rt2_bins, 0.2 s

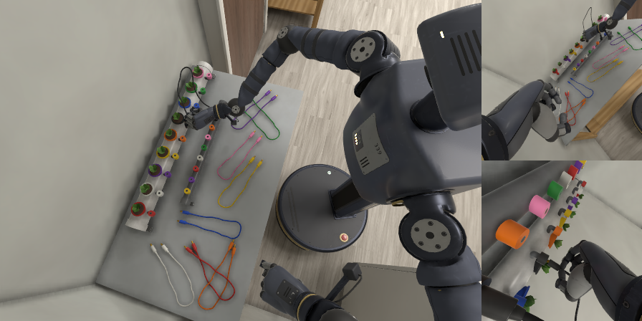R 655 -344 139, 82 -55 -17, 56 83 1, 0, tips 17 37 106, 19 52 107, 6 44 63, -10 42 57, -22 42 51. L 379 283 402, 0 0 -100, -77 64 0, 11, tips 17 -29 106, 17 -66 108, 6 -43 74, -10 -40 66, -22 -39 60. Base. Camera 429 223 1106, 2 -33 -94, -99 11 -5

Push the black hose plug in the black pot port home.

0 127 128 123 127 128 129 254 128 128 128 128 128 128 128 128 128 128 128 128 128 128 128 128 128 128 128 128 128 225 128 128 128 128 128 128 128 128 128 128 128 128 128 128 128 128 128 128
